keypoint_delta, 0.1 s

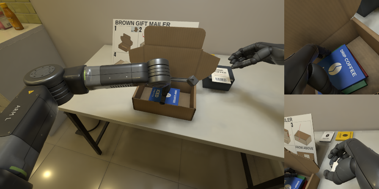R 325 283 424, -74 64 21, 27 0 96, 30, tips 15 24 124, 21 70 126, 4 69 126, -12 70 122, -28 72 109. L 79 428 412, 0 100 2, -28 2 -96, 96, tips 15 15 121, 21 -106 124, 4 -110 123, -13 -110 120, -28 -106 101. Base. Head 16 36. Camera 476, -4 72 70, 100 5 0

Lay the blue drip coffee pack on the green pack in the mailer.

R500500500501500504499500496t500500500i500499500m500500500r500500500l500500500 L500494500t500500500i500497498m500498500r500500500l499497498 B500500500 E500501
